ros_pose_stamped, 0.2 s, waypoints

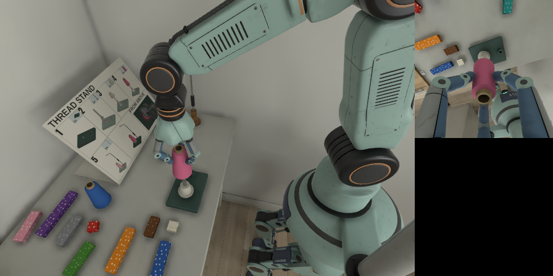R 397 115 223, -1 0 -100, -69 -73 1, 37, tips 0 -26 146, 23 13 146, -23 14 146. Base. Camera 209 419 668, 23 -64 -73, -94 -33 -1
pose: {position: {x: 0.3969, y: 0.1153, z: 0.2230}, orientation: {x: 0.929, y: -0.370, z: -0.005, w: 0.001}}
gripper: {position: 0.0373}
thumb: {thumb_x: 0.0000, thumb_y: -0.0264, thumb_z: 0.1462}
index: {index_x: 0.0229, index_y: 0.0132, index_z: 0.1463}
middle: {middle_x: -0.0234, middle_y: 0.0140, middle_z: 0.1463}
base: {forward: 0.0000, left: 0.0000, turn_left: 0.000}

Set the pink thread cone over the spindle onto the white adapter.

pose: {position: {x: 0.3970, y: 0.1134, z: 0.2203}, orientation: {x: 0.929, y: -0.370, z: -0.012, w: -0.003}}
gripper: {position: 0.0224}
thumb: {thumb_x: 0.0000, thumb_y: -0.0156, thumb_z: 0.1422}
index: {index_x: 0.0090, index_y: 0.0052, index_z: 0.1403}
middle: {middle_x: -0.0106, middle_y: 0.0061, middle_z: 0.1412}
base: {forward: -0.0001, left: -0.0001, turn_left: 0.000}
